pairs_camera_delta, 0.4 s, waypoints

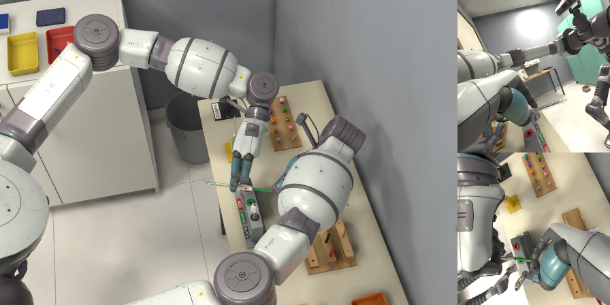R 112 104 1566, -71 69 13, 18 0 98, 0, tips 24 46 133, 27 68 136, 9 54 85. L 17 78 1572, -21 90 38, 2 -38 92, 0, tips 21 -45 154, 25 -70 155, 9 -54 86. Base. Camera 2241, -3 -59 -81

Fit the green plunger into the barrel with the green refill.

R: position x=-4 y=+0 z=+0 thumb thumb_x=+0 thumb_y=+2 thumb_z=+0 index index_x=+1 index_y=-4 index_z=-2 middle middle_x=+0 middle_y=+0 middle_z=+0 | L: thumb thumb_x=+1 thumb_y=-5 thumb_z=-1 index index_x=+1 index_y=+5 index_z=-1 middle middle_x=+0 middle_y=+0 middle_z=+1 | base forward=+0 left=+0 turn_left=+0.0
